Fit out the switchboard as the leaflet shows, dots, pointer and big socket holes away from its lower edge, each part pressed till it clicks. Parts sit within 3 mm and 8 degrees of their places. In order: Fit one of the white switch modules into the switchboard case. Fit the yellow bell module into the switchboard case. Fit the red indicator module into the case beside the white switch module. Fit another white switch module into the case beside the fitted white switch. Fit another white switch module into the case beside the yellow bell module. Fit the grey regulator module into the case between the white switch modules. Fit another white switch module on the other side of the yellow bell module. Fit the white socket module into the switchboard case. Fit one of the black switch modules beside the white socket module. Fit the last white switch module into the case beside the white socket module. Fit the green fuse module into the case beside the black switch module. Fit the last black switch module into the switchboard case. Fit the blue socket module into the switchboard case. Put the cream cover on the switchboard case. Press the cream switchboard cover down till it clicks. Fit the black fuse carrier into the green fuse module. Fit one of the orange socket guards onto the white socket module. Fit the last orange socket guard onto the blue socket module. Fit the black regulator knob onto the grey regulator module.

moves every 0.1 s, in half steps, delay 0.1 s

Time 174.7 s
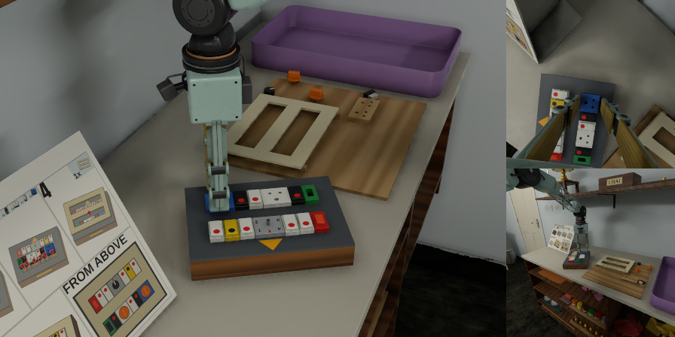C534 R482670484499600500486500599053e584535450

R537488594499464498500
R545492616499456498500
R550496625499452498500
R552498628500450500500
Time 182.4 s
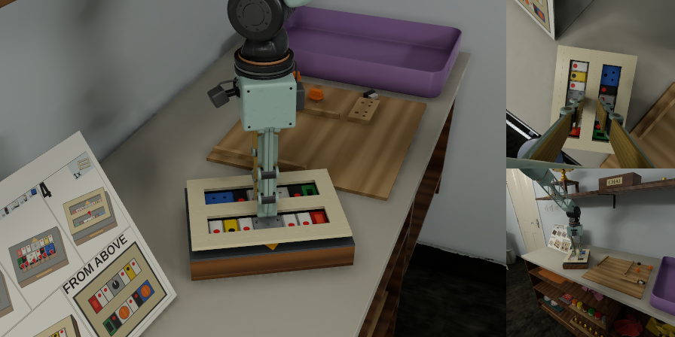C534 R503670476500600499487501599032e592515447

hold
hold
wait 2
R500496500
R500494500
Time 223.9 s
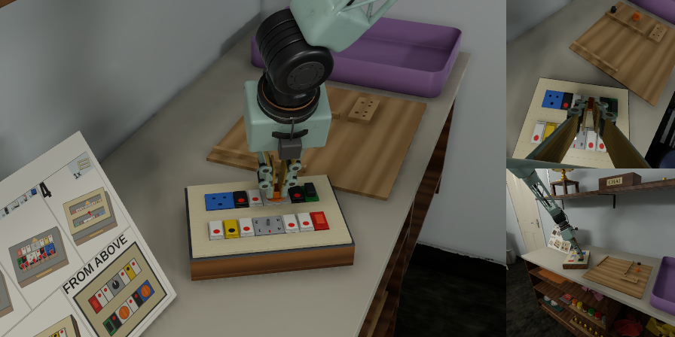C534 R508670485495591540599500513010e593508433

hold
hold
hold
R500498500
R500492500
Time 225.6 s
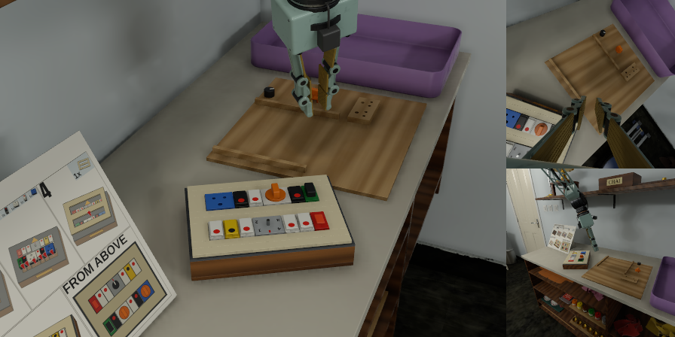C534 R528648524508595529590481539025e608497456

R548528619483472490500
R543532620482470493500
R539534620482470496500
R533538620482468499500
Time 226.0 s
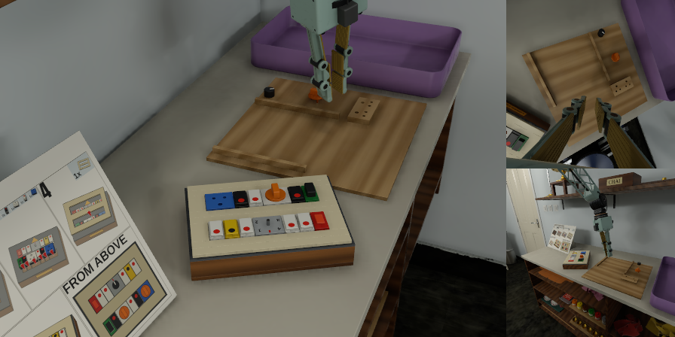C534 R538654548510598518578481559025e612505476

R529542620481468501500
R520544622484468505500
R508548623486468508500
R495546615488470511500
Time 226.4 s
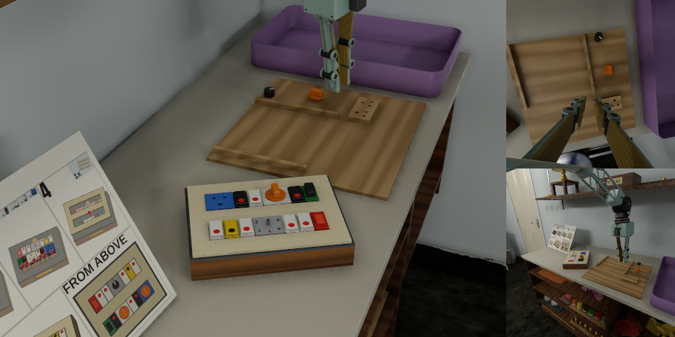C534 R543662573507600506563491577025e616522497

R480540597493478510500
R468534581496484508500
R461528561499490506500
R462524546504494505500
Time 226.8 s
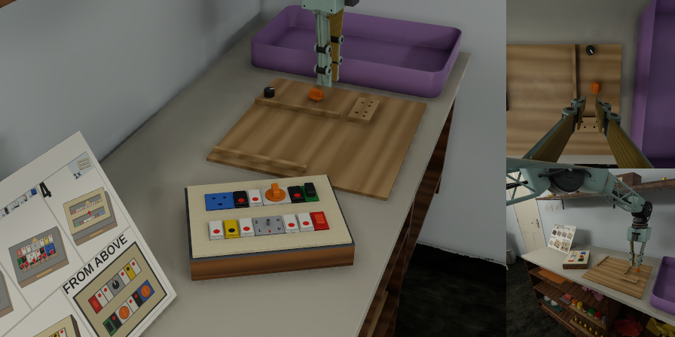C534 R539669592502600498550500587025e618547513

R472518526
R483516510
R494514502
R497508500501500502500
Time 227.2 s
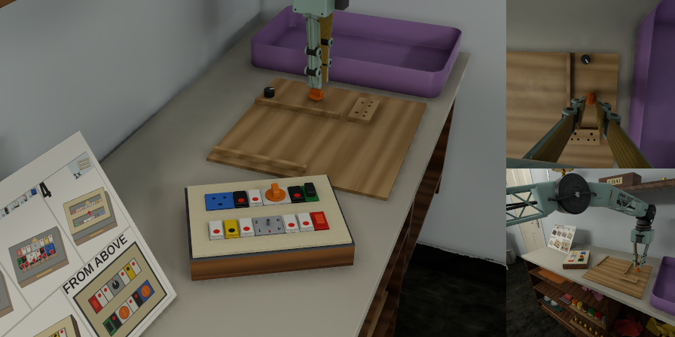C534 R534673597501600499549500587025e616564516

R498502501
R498502501
hold
hold
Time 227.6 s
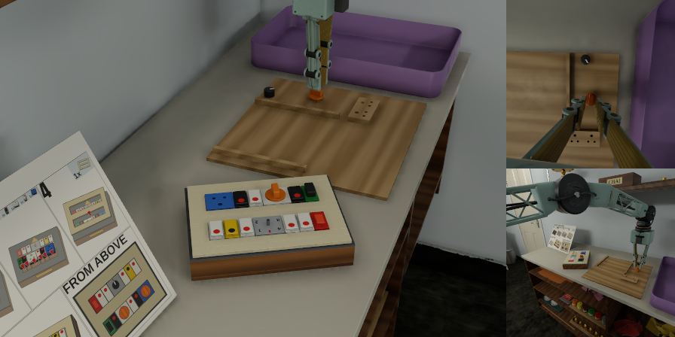C534 R534674597500600500548500587025e616564516

R500502500
hold
hold
hold
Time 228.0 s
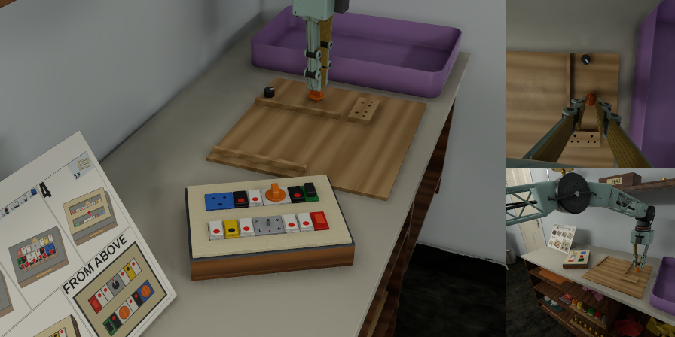C534 R534674597500600500549500587025e616564516

R500510500
R503522500500502500500
R503530500
R501526502
R500516500
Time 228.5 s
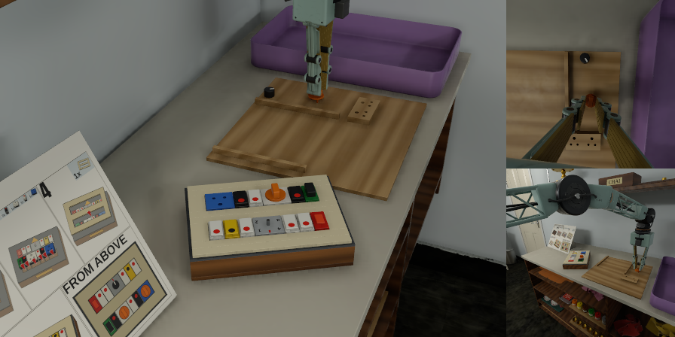C534 R535678597501600500549500587025e616566516

hold
hold
hold
R498502501500500500490
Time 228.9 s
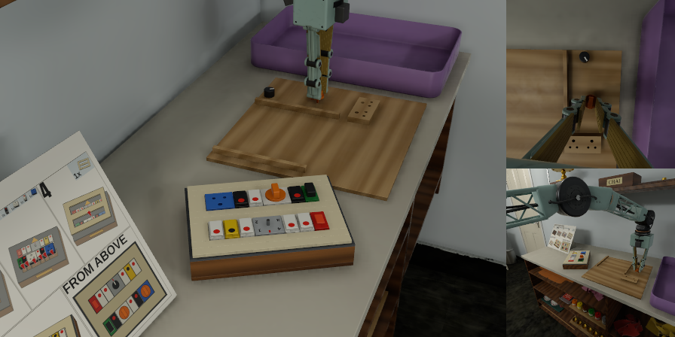C534 R535680597500600500549500587025e616566516

R498502501500500500490
R500502500500500500490
R500502500
R500500500500500500485
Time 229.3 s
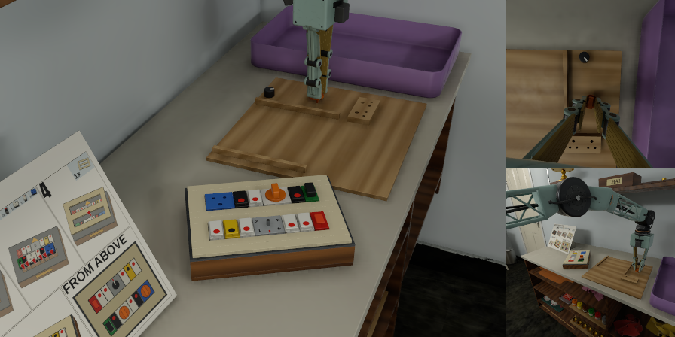C534 R535680597500600500549500587015e615567516

hold
hold
hold
hold
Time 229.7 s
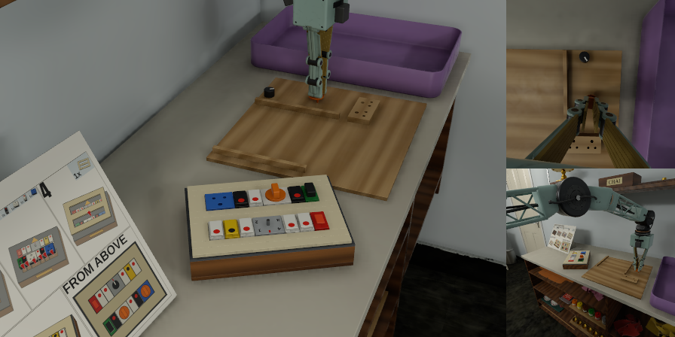C534 R535680597500600500549500587010e615567516

hold
R496484495500498500500
R492468486500494500500
R480454455500480500500
R467458425500464500500
R454462397502448499500
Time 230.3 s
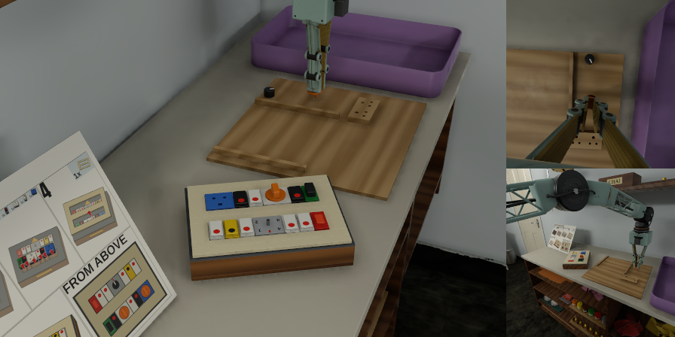C534 R533674593499600500544501590010e615560514

R447466385500440497500
R446474379499434498500
R446480379498434497500
R446482379497432500500
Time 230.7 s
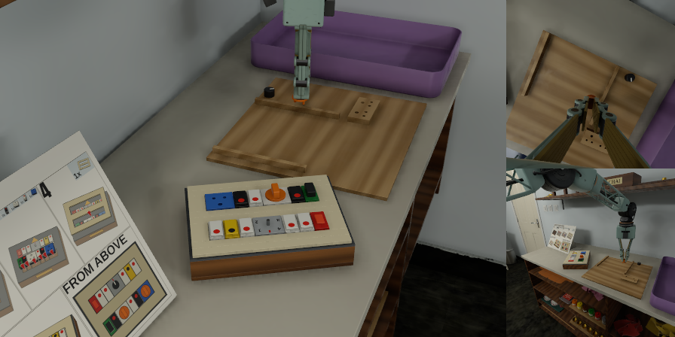C534 R522668571500600501503499600010e609542500

R445484379497432500500
R445486379497432500500
R444488377496432498500
R443492378498432497500
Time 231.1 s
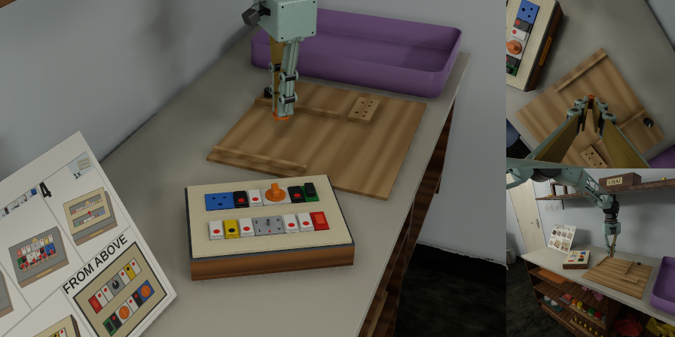C534 R511664545500600501455499590010e602532485

R444492380497430500500
R445492379498430501500
R445496379498430501500
R444500377497430500500
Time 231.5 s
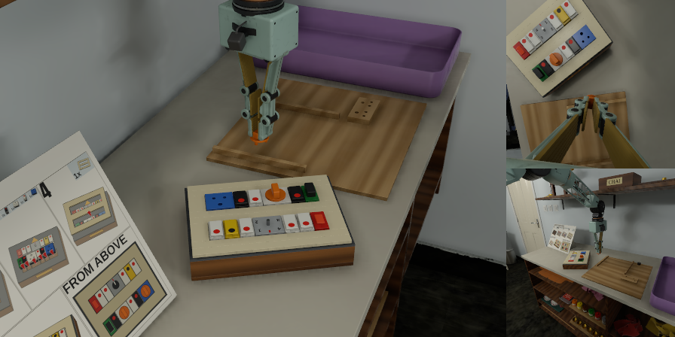C534 R500663520500600501418500557010e595529471

R444500380497432500500
R449502386497436500500
R454506397498442501500
R465512422498456501500
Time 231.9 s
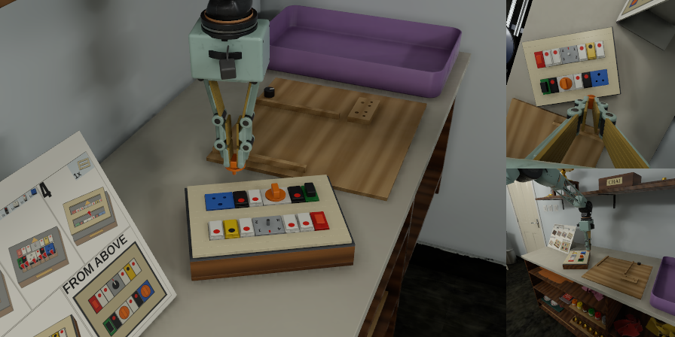C534 R488662495501600501401501511010e588530456

R475512449498470501500
R488514477
R497516492497496502500
R501512502
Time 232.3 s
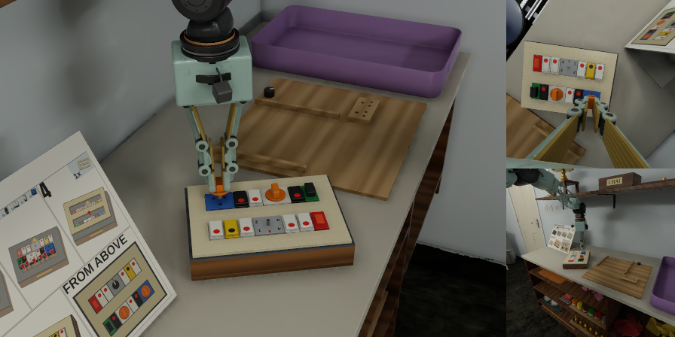C534 R483665483501600502401501487010e585532449

R500508503498500501500
hold
R500502500
hold
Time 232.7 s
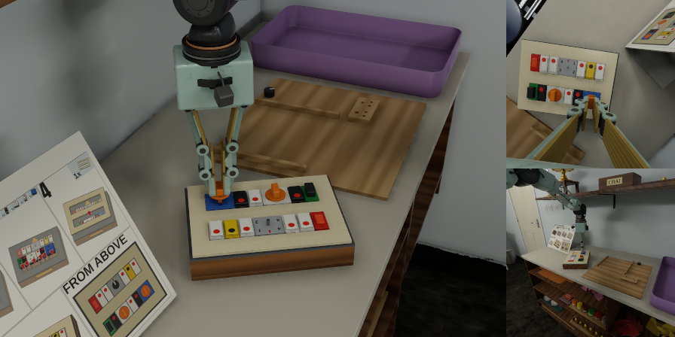C534 R483667484500600500401500486010e585533450

hold
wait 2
R500502500
R501504502
R501508502
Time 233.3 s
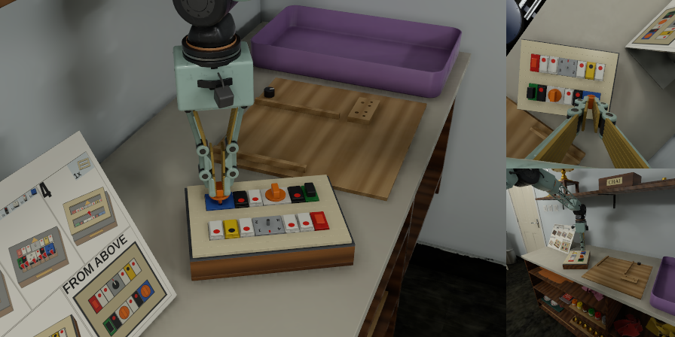C534 R483667483500600500401500486010e585533450

R500510500
R500512500
R500512500
R500510500
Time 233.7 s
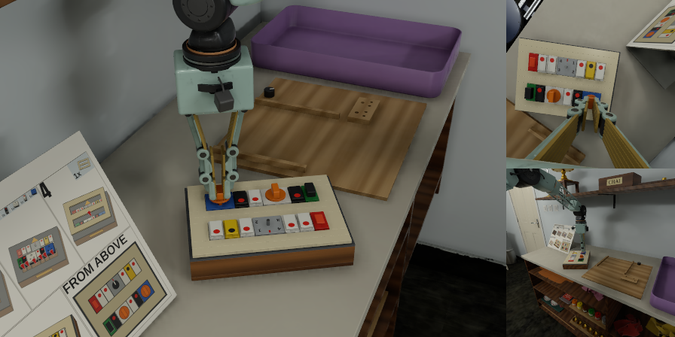C534 R483669484500600500401500486010e584534450

R500510500
R502510499
R500512500
R500516500
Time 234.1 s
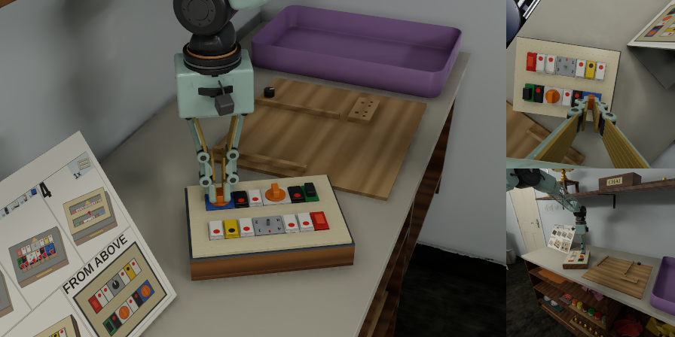C534 R483671484500600501401500486010e584535450

R500520500499500498500
R500524500
R502528499
R502532499
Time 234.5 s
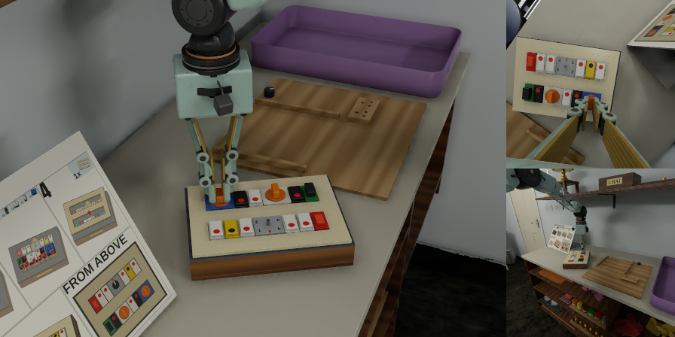C534 R483671484500600500401500486010e584536450

R502536499
hold
R500504500
hold
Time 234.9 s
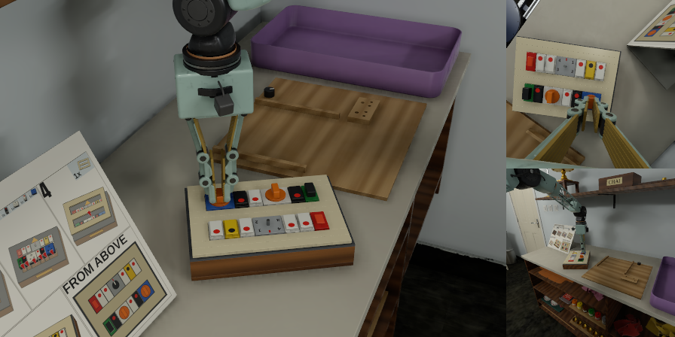C534 R483671484500600500401500486010e584536450

hold
hold
hold
hold
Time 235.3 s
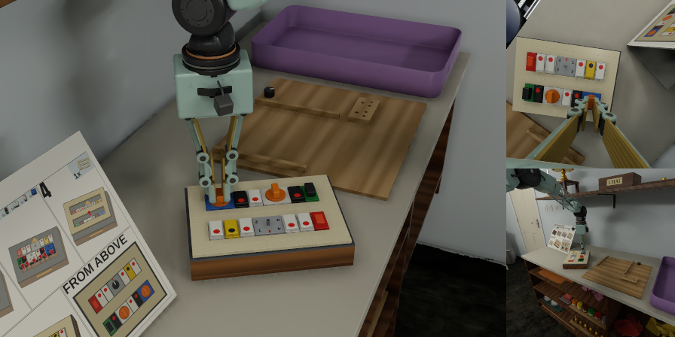C534 R483671484500600500401500486010e584536450

R500500500
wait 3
R500500500500500500510
R500500500500500500507
hold
hold
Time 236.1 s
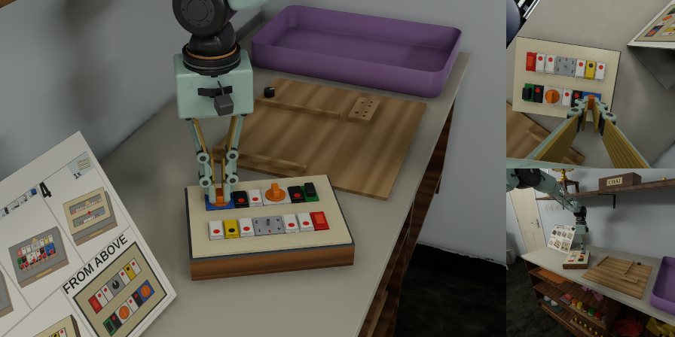C534 R483671484500600500401500486011e584535450

hold
hold
R502500499
R502494499
R502490499
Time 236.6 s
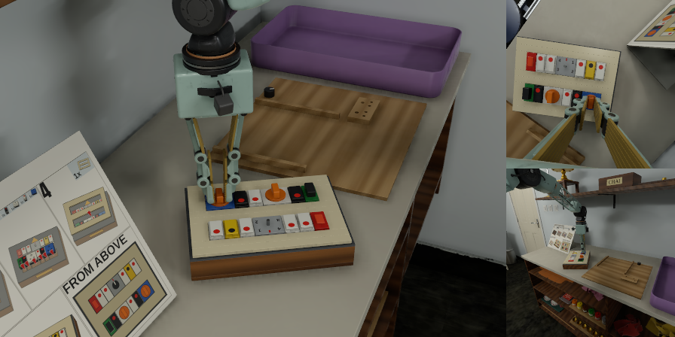C534 R483671484500600500401500486018e584535450

R500490500
hold
hold
R500486500500500500521
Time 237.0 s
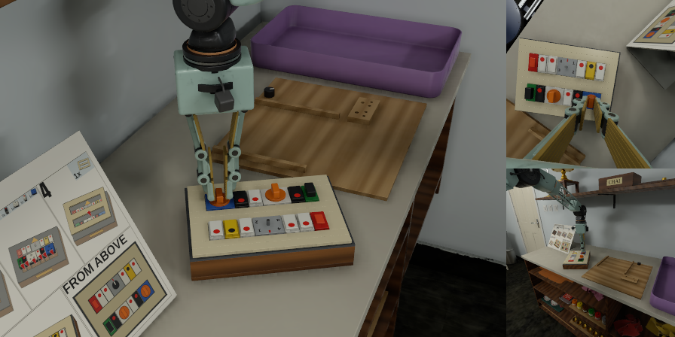C534 R483669483500600500401500486018e584534450

R501472504
R504470522
R510482547503500500500
R515490581507500502500
